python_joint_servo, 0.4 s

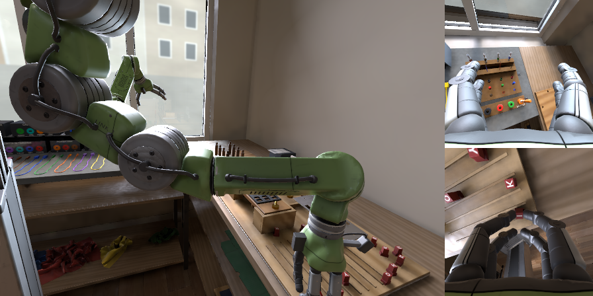R joints 45 -18 65 47 143 114 -130, 368 -480 40, 1 0 -100, -67 -74 -1, 9, tips 18 -11 148, 18 14 148, -18 10 147, -18 -11 147. L joints 42 -4 50 93 147 106 -105, 499 571 352, 59 52 -62, 78 -57 26, 126, tips 18 74 147, 18 -74 147, -18 -74 147, -18 74 147. Torso joints 751. Base. Camera 3 -591 425, 65 71 -27, 75 -66 5
right.servo_j([0.781, -0.320, 1.140, 0.813, 2.492, 1.992, -2.276])
right.gripper.move(0.009)
right.move_thumb(0.018, -0.011, 0.148)
right.move_index(0.018, 0.014, 0.148)
right.move_middle(-0.018, 0.010, 0.147)
right.move_ring(-0.018, -0.011, 0.147)
left.servo_j([0.734, -0.065, 0.881, 1.617, 2.564, 1.848, -1.828])
left.gripper.move(0.126)
left.move_thumb(0.018, 0.074, 0.147)
left.move_index(0.018, -0.074, 0.147)
left.move_middle(-0.018, -0.074, 0.147)
left.move_ring(-0.018, 0.074, 0.147)
torso.move(0.751)
base.move(0.000, 0.000, 0.000)

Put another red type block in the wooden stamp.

right.servo_j([0.782, -0.329, 1.158, 0.816, 2.482, 2.010, -2.285])
right.gripper.move(0.000)
right.move_thumb(0.018, -0.005, 0.145)
right.move_index(0.018, 0.006, 0.145)
right.move_middle(-0.018, 0.002, 0.144)
right.move_ring(-0.018, -0.003, 0.144)
